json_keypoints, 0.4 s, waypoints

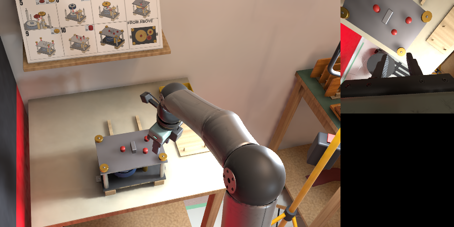R 492 -128 221, 14 5 -99, 34 -94 1, 40. Base. Camera -40 268 1100, 52 -41 -74, -56 -82 6
{"arm": {"points": [474.5, -133.2, 339.9, 481.3, -99.8, 221.0, 501.7, -155.8, 221.4]}, "base": [0.0, 0.0, 0.000]}

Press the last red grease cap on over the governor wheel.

{"arm": {"points": [457.4, -125.0, 362.6, 447.6, -96.8, 242.6, 467.9, -152.8, 242.6]}, "base": [-0.1, -0.1, 0.000]}
